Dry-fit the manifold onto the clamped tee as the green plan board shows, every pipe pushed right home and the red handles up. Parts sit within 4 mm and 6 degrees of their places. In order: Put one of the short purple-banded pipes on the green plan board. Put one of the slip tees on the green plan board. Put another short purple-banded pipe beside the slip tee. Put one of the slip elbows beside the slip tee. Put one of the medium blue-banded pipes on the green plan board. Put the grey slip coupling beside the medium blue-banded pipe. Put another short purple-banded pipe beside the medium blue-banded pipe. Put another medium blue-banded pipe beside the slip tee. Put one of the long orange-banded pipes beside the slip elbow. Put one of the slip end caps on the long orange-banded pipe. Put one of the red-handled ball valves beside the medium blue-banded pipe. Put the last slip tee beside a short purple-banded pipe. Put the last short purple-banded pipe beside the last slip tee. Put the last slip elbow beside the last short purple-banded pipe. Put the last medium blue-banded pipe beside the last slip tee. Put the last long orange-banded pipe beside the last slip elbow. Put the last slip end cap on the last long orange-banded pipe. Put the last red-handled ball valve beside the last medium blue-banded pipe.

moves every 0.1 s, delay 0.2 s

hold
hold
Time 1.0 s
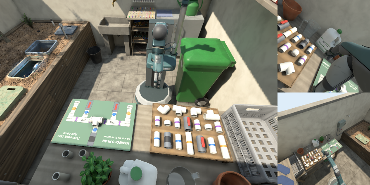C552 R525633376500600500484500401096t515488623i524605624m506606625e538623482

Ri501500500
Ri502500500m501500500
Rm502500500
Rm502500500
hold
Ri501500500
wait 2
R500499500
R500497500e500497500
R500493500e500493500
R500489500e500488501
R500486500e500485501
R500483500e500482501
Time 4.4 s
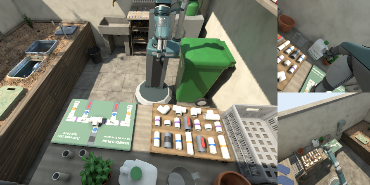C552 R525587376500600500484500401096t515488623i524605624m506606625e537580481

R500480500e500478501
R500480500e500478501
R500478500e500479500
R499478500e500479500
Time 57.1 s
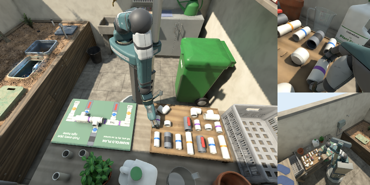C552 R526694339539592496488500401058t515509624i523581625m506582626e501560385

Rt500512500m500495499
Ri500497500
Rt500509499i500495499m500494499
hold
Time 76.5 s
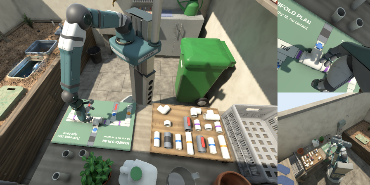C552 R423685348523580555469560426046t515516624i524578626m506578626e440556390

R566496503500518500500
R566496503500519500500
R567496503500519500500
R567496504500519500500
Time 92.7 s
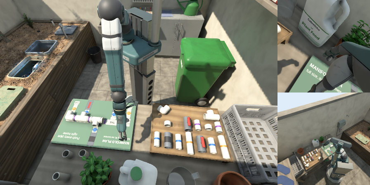C552 R482682319513599508485510402095t515492624i524602625m506602625e473550385

R560495486494499492500
R553496489496499493500
R543496491496499494500
R532497493497499495500
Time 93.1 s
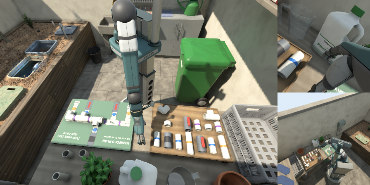C552 R507680313523597499488502401095t515492624i524602625m506602625e485552385

R522499495
R511499497
R504499500500500499500
hold
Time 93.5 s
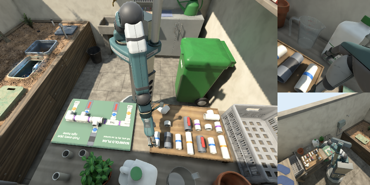C552 R519679310529596497489500401095t515492624i524602625m506602625e492554385

hold
R503510501
R506520500500500499500
R507525500
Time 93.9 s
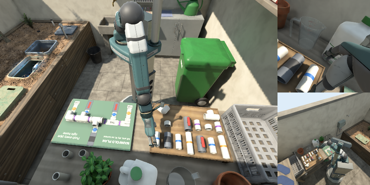C552 R520679310529596497489500401095t515492624i524602625m506602625e492554385

R506523499499501498500
R504520500
R502516500
R501512500
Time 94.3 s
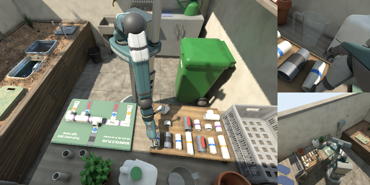C552 R523689310531595496488500401095t515492624i524602625m506602625e494562382

R501508500
R500505501
hold
R499500500
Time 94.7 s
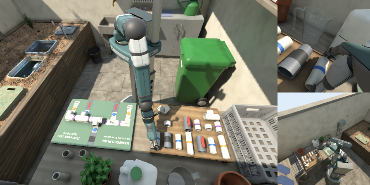C552 R523694310532595496488500401095t515492624i524602625m506602625e495567381

hold
R500500500
hold
Rt500505500i500494500m500495500
hold
Rm500495500
Rt500504500i500496500m500495500
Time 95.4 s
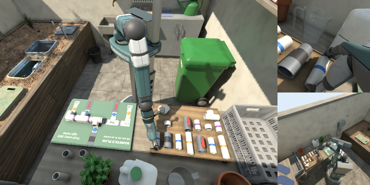C552 R523694310532595496488500401089t515495625i524599626m506599625e495567380

Rt500504500i500495500m500495500
Rt500505500i500495500m500495500
Rt500501500i499500500m500499500
Rt500504501i500499500m500498500
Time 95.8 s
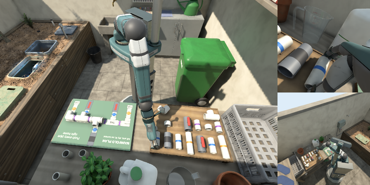C552 R523694310532595496488500401080t515499624i524593625m506594625e495567380

Rt500508501i500497501m500497500
Rt500510501i500496501m500496500
Ri500495501m500495500
hold
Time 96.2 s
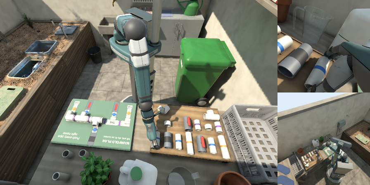C552 R523694310532595496488500401078t515500625i524593626m507594625e495567380

hold
R498490502
R493481505
R480479515500501501500
R466484526500503502500
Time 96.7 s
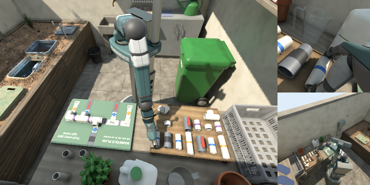C552 R523693310531595496488500401077t515501625i524593626m507593625e495566381

R455492534501505502500
R449500538501506502500
R447505540501507502500
R447506540501508502500
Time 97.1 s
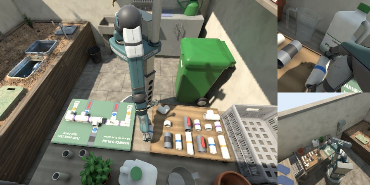C552 R510686319529595494484499401077t515501625i524593626m507593625e489556384

R446507541501509502500
R446507541501509503500
R446507540501509503500
R446507540502510503500
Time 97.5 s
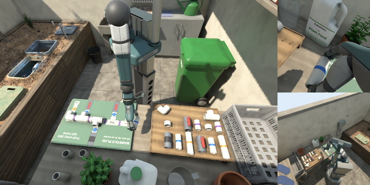C552 R488688336526596492473499404077t515501625i524593626m507593625e478552384

R445507540502511504500
R445507540502510504500
R445507540502510505500
R445508540503510506500
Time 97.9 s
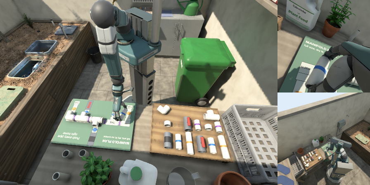C552 R466691352521597490459499409077t515501625i524593626m507593625e464553384

R445508541503510506500
R445507540504510506500
R447508539504509507500
R450509537505508507500
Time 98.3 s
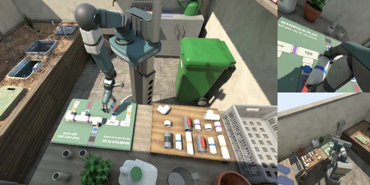C552 R444694368512599491447499415077t515501625i524593626m507593625e445556387

R457510532505507506500
R465512525504505505500
R478513516503503503500
R488512509
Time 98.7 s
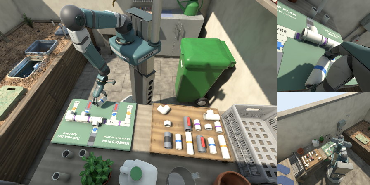C552 R424698383503600496437499422077t515501625i524593626m507593625e428559395

R495507504
R498503501500500501500
hold
R499500500t501508501m499495500
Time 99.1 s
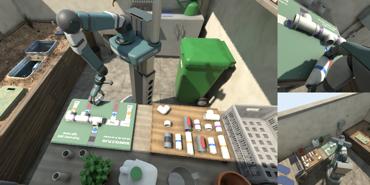C552 R418702388500600499435499424077t515501625i524593626m507593625e422564397

hold
hold
R500503500t500504500i500498500m500498500
R500505500501500499500t499500500i500501500m501500500
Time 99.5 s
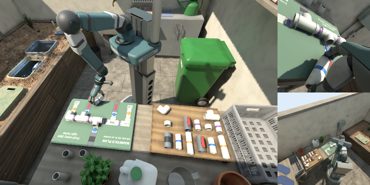C552 R418703388499600499435499424077t515501625i524593626m506593625e421564397

R500504500t500498500i500502500m500503500
Rt500496500i500504500m500505500
Rt500493500i500505501m500509500
Rt500493500i500505500m500507500
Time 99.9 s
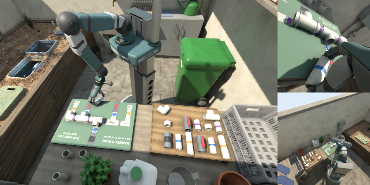C552 R418704388500600500435500424080t515499624i524595626m507594625e421565397

Ri500504500
Rt500499500
R500498500
R500496500
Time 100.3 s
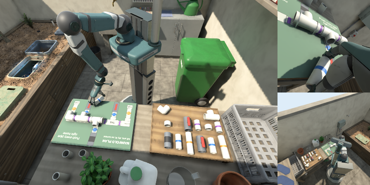C552 R418704388500600500435500424095t515491624i524601626m507602625e421565397

R500491500
R500486500
R500483500
R500484500
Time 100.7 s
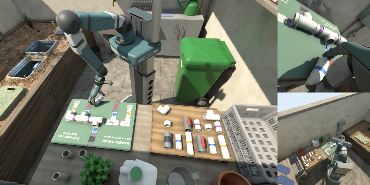C552 R418702388500600500435500424095t515492624i524602626m507602625e421563398

R500490500
R500496500
hold
hold
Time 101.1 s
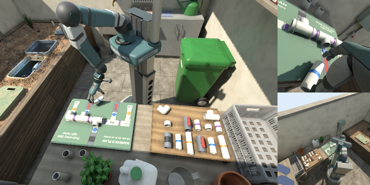C552 R418696388500600500435500424096t515492624i524602626m507602625e423557400

R500494502500502499500t500506500i500496500m500494500
R499489504500505496500t500512500i500490500m500488500
R497490506500514490500t500512500i500490500m500488500
R496495507499523484500t500509500i500491499m500495500
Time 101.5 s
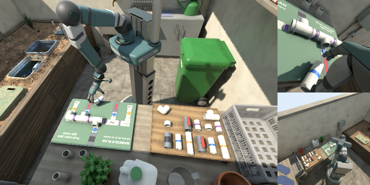C552 R418695388501600500434500425093t515493624i524601626m507601625e424556401

R495499508500529480500i500497500m500495500
R495501508501533478500i500497500
R495501508501535478500t500504500i500501500m500498500
R496502508502536480500t500501500i500498500m500499500
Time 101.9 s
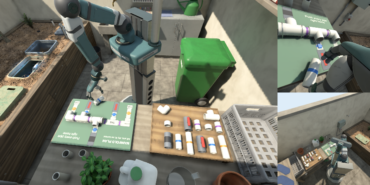C552 R418693390521598496417515446069t515505625i524589625m507590625e423549406

R496502508503536481500t500503500i500499500m500498500
R497502509504537482500t500499500m500499500
R498502510505538484500
R498503509506537485500t500498500
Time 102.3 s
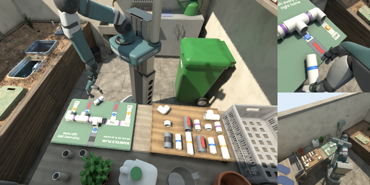C552 R417693393543588481410543494065t515508625i524588626m507588625e422547409

R498503509507533487500
R498502508506526491500
R499501505504515495500
hold
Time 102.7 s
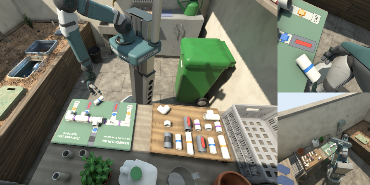C552 R417694396547581464430559541066t515507625i524588626m507587625e420547411

hold
R504512496500501500500t500504500i500496500m500495500
R507522493500502500500
R509522492500502500500m500495500
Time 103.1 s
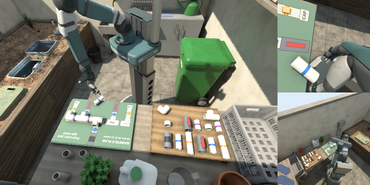C552 R416694397546580461439560552066t515506625i524588626m507587625e420547412

R508516493t500504500i500496500m500495500
R507511495i500496500m500495500
R504508496t500504500i500495500m500495500
R502505497t500504500i500495500m500495500
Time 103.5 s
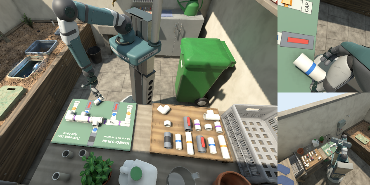C552 R420702394545580460441560554057t515510625i524584626m507581625e419555406

R501503499t500504500i500495500m500495500
R501501500t500504500i500495500m500495500
Rt500504500i500494500m500495500
Rt500505500i500494500m500495500
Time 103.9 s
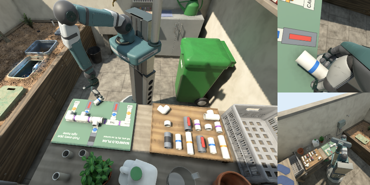C552 R421705393545580460441560553046t515515625i524577626m507575625e419557404

Rt500505500i500494500m500495500
Rt500505500i500494500m500495500
Rt500505500i500494500m500495500
Rt500501500i500494500m500499500
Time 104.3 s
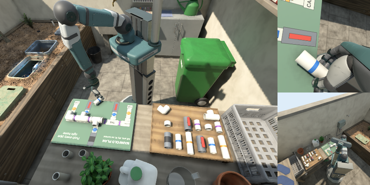C552 R421705393545580460441560553035t515520625i524571626m507569625e419557403

Rt500503499i500498499m500498499
Rt501515497i499494498m499493497
Rt502527492i498489496m499488495
Rt503534488i498484495m499484493
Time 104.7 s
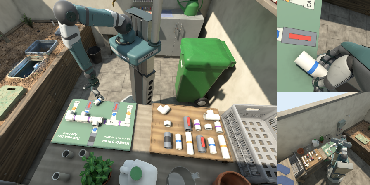C552 R421705393545580460441560553031t515521625i524566626m507567626e419557403

hold
Ri498483494m499483493
hold
R500498499
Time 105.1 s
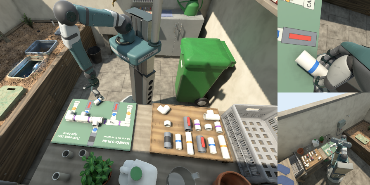C552 R421705393545580460441560553027t515524624i524566625m506566625e419557403

R500489498
R500480494500498500500
R499475484500488500500
R498475472500477500500
